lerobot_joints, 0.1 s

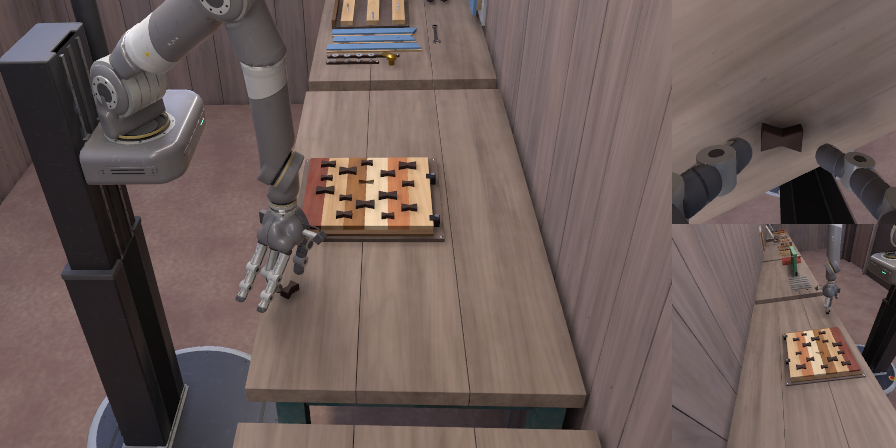R joints 31 46 14 138 81 -15 27, 358 -104 55, -3 -4 -100, -52 -85 5, 52, tips 0 -39 176, 30 125 157, 0 37 178, -30 122 159. Torso joints 955. Base. Camera 576 -1273 1077, -7 80 -60, 100 6 -4
{"j1.pos": 31.3, "j2.pos": 46.3, "j3.pos": 13.7, "j4.pos": 138.1, "j5.pos": 80.7, "j6.pos": -14.8, "j7.pos": 27.1, "grip.pos": 34, "thumb_x.pos": 0.0, "thumb_y.pos": -38.7, "thumb_z.pos": 176.0, "index_x.pos": 30.3, "index_y.pos": 124.7, "index_z.pos": 157.0, "middle_x.pos": 0.0, "middle_y.pos": 36.9, "middle_z.pos": 177.8, "ring_x.pos": -30.3, "ring_y.pos": 122.4, "ring_z.pos": 159.1, "t1.pos": 955.0, "forward.pos": 0.0, "left.pos": 0.0, "turn_left.pos": 0.0}

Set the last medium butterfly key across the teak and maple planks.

{"j1.pos": 31.5, "j2.pos": 47.0, "j3.pos": 14.0, "j4.pos": 137.7, "j5.pos": 79.9, "j6.pos": -15.5, "j7.pos": 28.2, "grip.pos": 34, "thumb_x.pos": 0.0, "thumb_y.pos": -38.9, "thumb_z.pos": 176.0, "index_x.pos": 30.3, "index_y.pos": 124.7, "index_z.pos": 157.1, "middle_x.pos": 0.0, "middle_y.pos": 36.9, "middle_z.pos": 177.7, "ring_x.pos": -30.3, "ring_y.pos": 125.3, "ring_z.pos": 156.2, "t1.pos": 954.8, "forward.pos": 0.0, "left.pos": 0.0, "turn_left.pos": 0.0}
